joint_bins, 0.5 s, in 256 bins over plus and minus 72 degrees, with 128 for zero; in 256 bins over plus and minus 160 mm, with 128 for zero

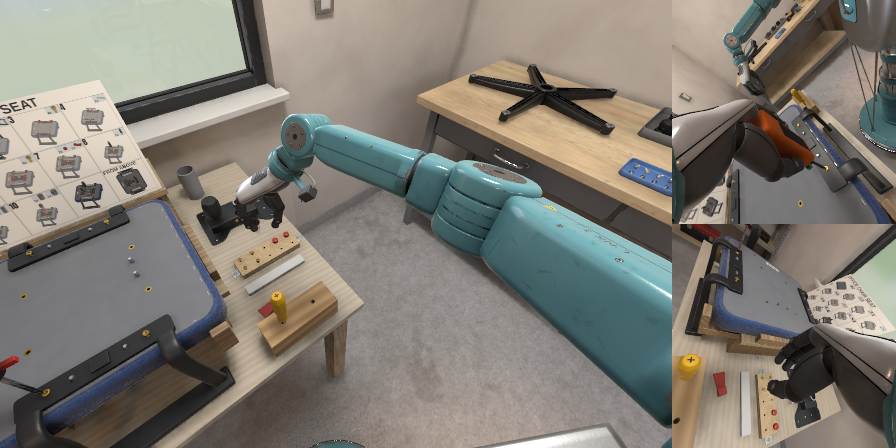R joints 76 0 -75 49 90 -60 -41, 542 79 294, 0 0 -100, 14 99 0, 26, tips 15 26 124, 24 67 126, 6 67 125. L joints 106 110 -102 118 117 -69 -57, 290 422 378, 0 -1 -100, -50 86 -1, 35, tips 17 -21 124, 25 -71 126, 5 -71 125. Torso joints 390. Base. Camera 119 -11 745, 66 -9 -75, -14 -99 0

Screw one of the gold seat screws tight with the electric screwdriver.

128 128 128 128 128 128 128 67 128 128 128 128 128 128 128 128 128 128 128 128 128 128 128 128 55 128 128 128 128 128 128 128 128 128 128 128 128 128
